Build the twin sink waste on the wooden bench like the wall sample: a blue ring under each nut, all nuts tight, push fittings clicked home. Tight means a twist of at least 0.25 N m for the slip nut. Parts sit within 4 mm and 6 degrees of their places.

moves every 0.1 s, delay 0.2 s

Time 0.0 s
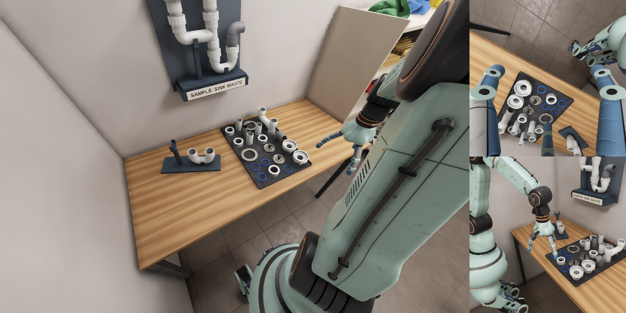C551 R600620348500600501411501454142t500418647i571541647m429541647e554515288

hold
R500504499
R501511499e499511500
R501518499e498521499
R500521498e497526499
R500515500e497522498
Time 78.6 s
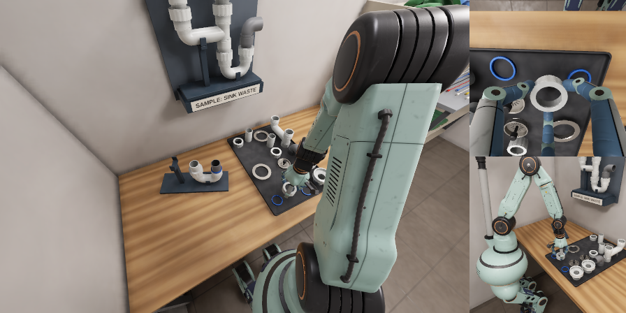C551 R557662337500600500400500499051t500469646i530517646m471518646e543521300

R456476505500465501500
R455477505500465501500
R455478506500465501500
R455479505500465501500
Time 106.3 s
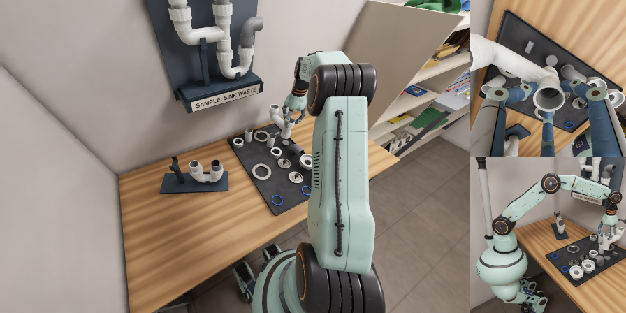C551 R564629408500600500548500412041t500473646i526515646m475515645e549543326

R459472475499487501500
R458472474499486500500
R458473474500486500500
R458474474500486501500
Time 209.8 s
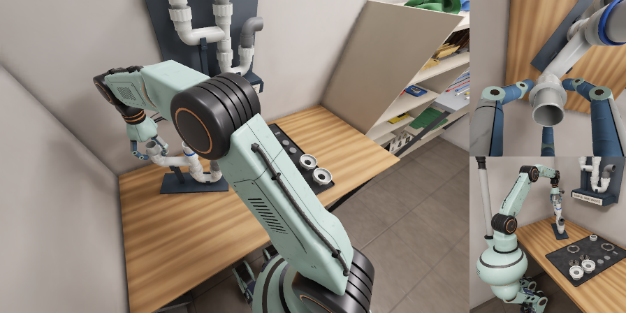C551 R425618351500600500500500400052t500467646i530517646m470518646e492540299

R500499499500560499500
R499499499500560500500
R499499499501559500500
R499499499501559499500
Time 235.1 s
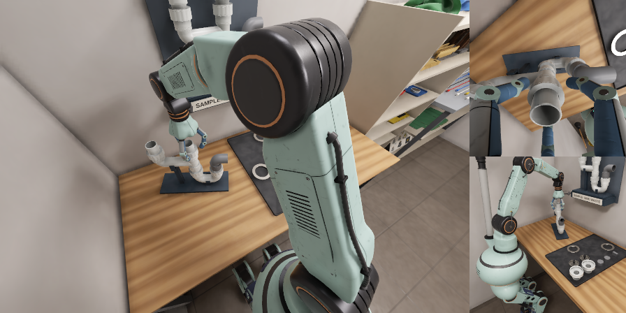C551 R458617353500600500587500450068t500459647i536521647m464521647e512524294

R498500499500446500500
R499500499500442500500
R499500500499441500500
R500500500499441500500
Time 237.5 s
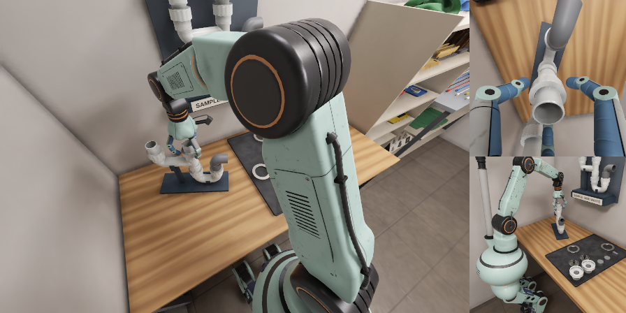C551 R457617353500600500500500400067t500459647i536521647m464521647e512524294

R500500500500462500500
R500500500500479500500
R500500500500493500500
hold
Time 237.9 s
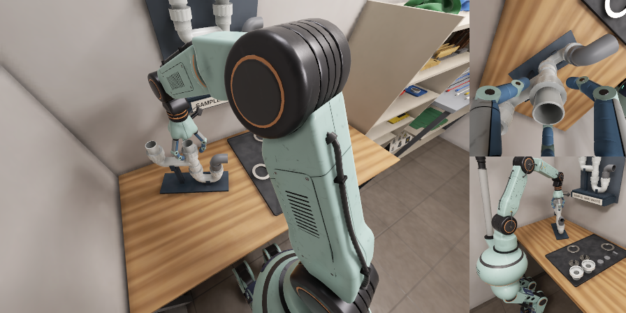C551 R457617353500600500553500415067t500459647i536521647m464521647e512524294

hold
Rt500505500i496497500m505497500
R500500500500501500500
Rt500505500i496497500
R500500500500502500500t500505500i495498500m505497500
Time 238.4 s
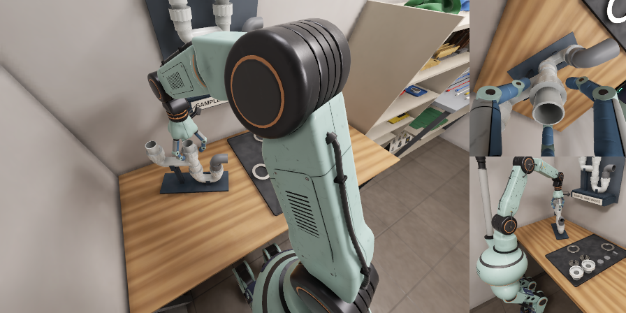C551 R457617353500600500554500416061t500462647i534519647m467519647e512524294

R500500500500514500500t500505500i495498500m505497500
R500500500500529500500t500501500i495498500m500499500
R500500500500544500500t500508498i490495497m509494497
R500500500500555500500t500522492i474485488m527484488
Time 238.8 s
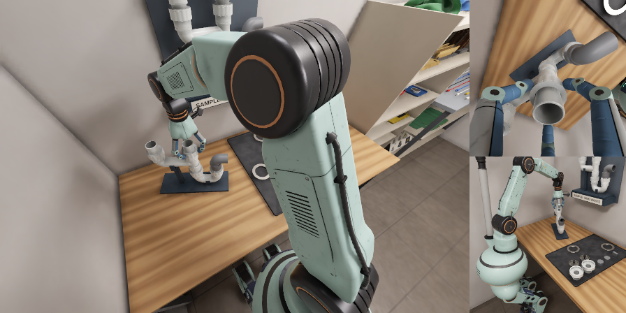C551 R457617353500600500534500406056t500465647i531518647m469519647e512524294

R500500500500559499500t500534483i460478475m540476474
R500500499500560499500t500536481i458476471m542474470
R500500499500560499500m541474471
R500499499500559500500
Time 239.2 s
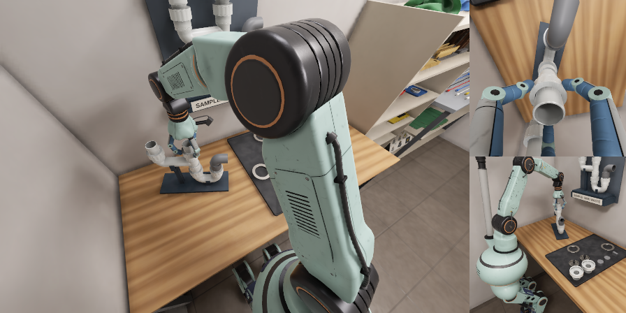C551 R457617352500600500452500412051t500467646i530516646m471518646e512524293

R500499499501559500500t500535482i458477472
R499499499500560499500m540473472
R499499499500560499500
R499499499500560500500
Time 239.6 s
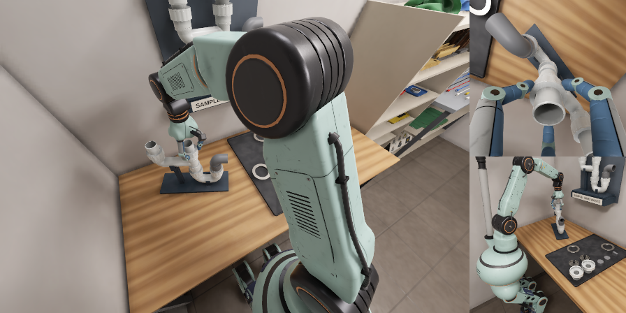C551 R457618352500600500402500482051t500467646i529516646m471518646e512524293

R499499499500560500500
R499499500500559499500
R498500500500559499500
R498499500500559500500
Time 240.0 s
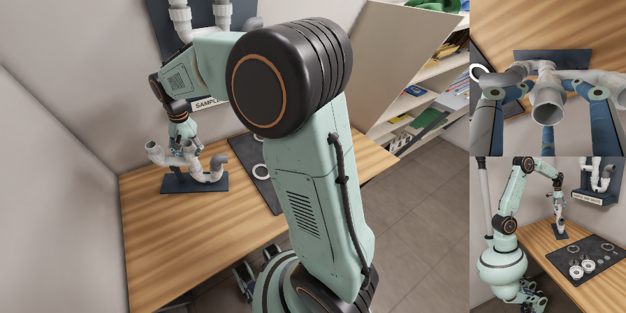C551 R457618352500600500425500566051t500467646i529516646m471518646e512524293

R499499500500560500500
R499500501500560499500
R499499501500560499500
R499499501500560500500
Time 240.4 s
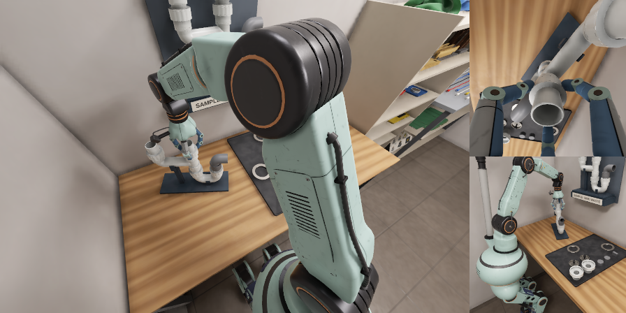C551 R457618352500600500505500600051t500467646i529516646m471518646e512524294

R499500501500559500500
R500499501500559500500
R500499501500560500500
R500500501500560499500
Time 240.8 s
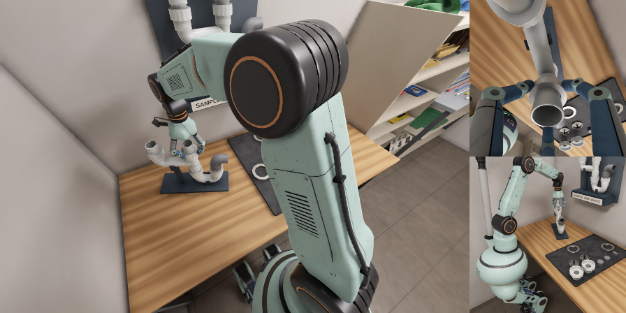C551 R457618352500600500581500559051t500467646i529517646m471518646e512524294

R500500500500559499500
R500499500500558500500
R500499500500550500500
R500499500500538499500
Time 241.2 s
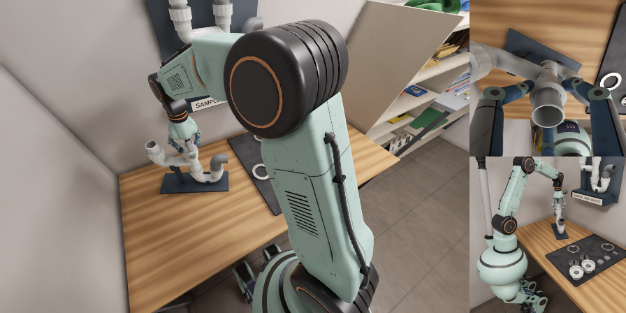C551 R457618352500600500597500475051t500467646i529517646m471518646e512524294

R500499500500521499500i459478472m540472471
R500499500500507500500
hold
hold
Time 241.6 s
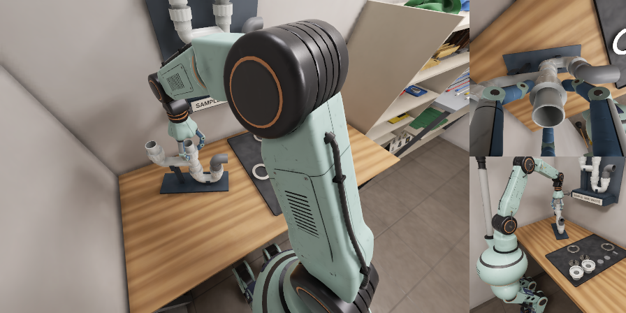C551 R457618353500600500581500442051t500467646i529517646m470518646e512524294

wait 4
R500498500t500519493i477487490m523484490
Rt500499500i499500500m501500500
Rt500498500i502501500m499501500
Rt500496500i503502500m497502500
Rt500494500i505503500m495502500
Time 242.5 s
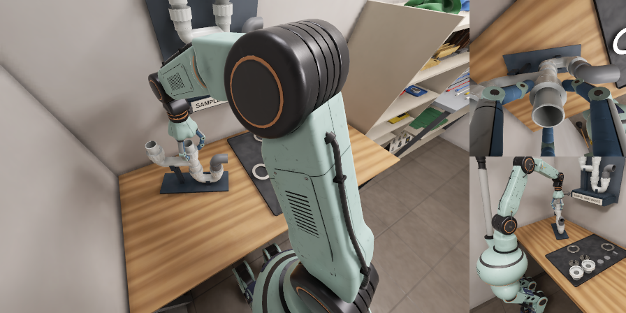C551 R457618353500600500582500442054t500466646i530518646m469519647e512524294

Rt500494500i506503500m495502500
Ri504502500m497501500
hold
R500501500500493500500
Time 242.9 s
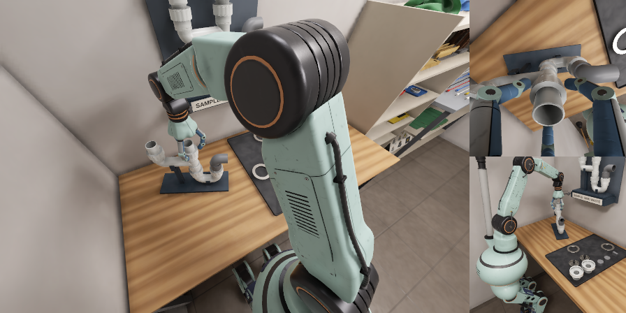C551 R457617353500600500582500442066t500459646i535521646m464521647e512524294

R500500500500480500500
R499500500500465500500
R499500500500453501500
R500500499500446501500
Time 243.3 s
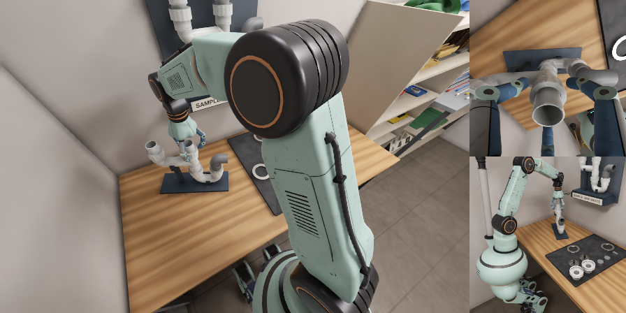C551 R457617353500600500592500460067t500458646i536521646m464521647e512525294

R500500499500443500500
R500500500500443500500
R500500500499444500500
R500500500499443501500
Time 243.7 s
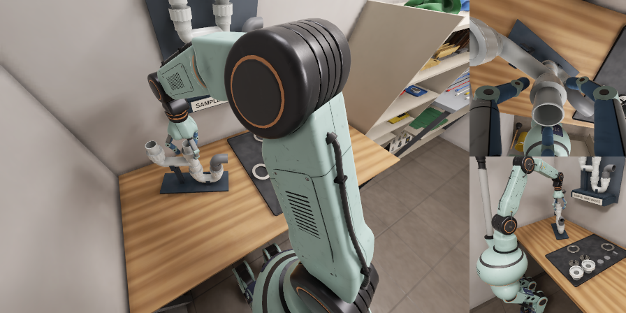C551 R457618352500600500592500539068t500458646i536521646m464521647e512524294

R500500500500443501500
R500500500500449500500
R500500499500458500500
R500500500500472500500
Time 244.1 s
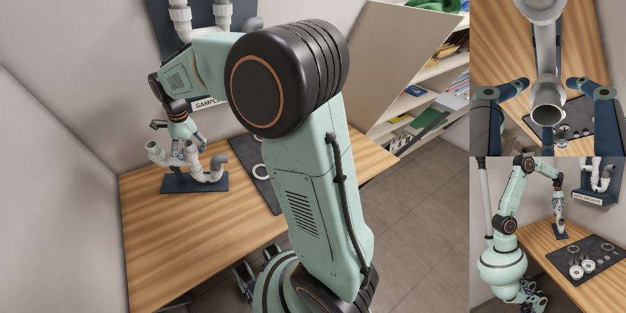C551 R457618352500600500532500595068t500458646i536521646m464521647e512524294

R500500500500487500500
hold
hold
hold
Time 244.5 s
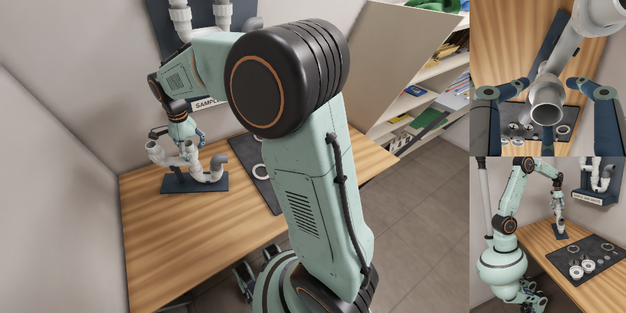C551 R457618352500600500498500600068t500458646i536521646m464521647e512524294

hold
hold
R500501500
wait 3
Rt500504500i496497500m504497500
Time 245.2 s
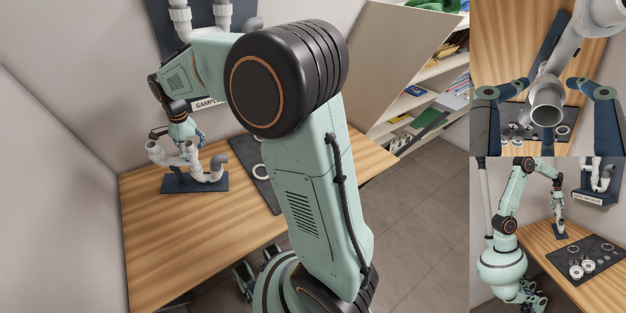C551 R457618352500600500499500600068t500458646i536521646m464521647e512524294

hold
Rt500504500m505497500
Rt500504500i496498500m505498500
Rt500504500i496498500m501500500
Rt500504500i496498500
R500500500t500500501i499500500m502499499
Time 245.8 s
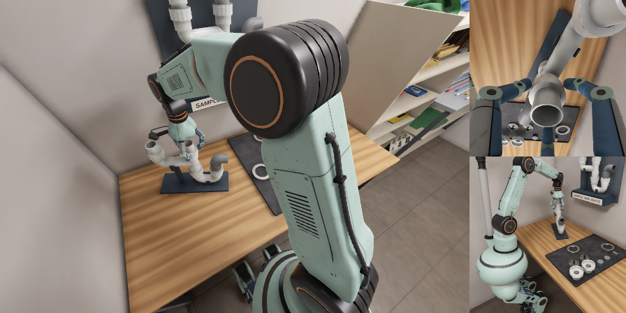C551 R457618352500600500499500600056t500464646i531518646m468519647e512524294

Rt500508498i490494497m513493496
Rt500516495i480488492m523487491
Rt500522491i473484487m529483487
R500500500500507500500m528484487
R500499500500519500500t500521492
R500499500500533500500i473486488
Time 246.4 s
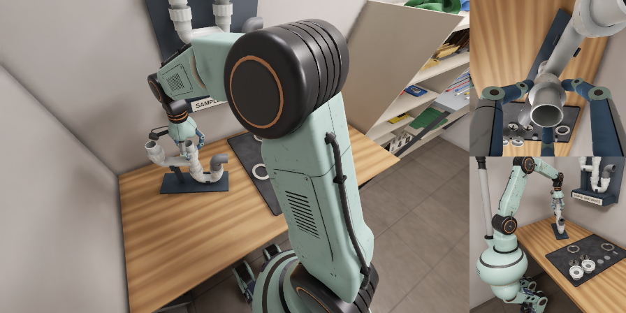C551 R457618352500600500503500600052t500467646i529516646m470517646e512524294

R500499500500545500500
R500499500500552500500
R500500501500554500500
R500500500500554499500
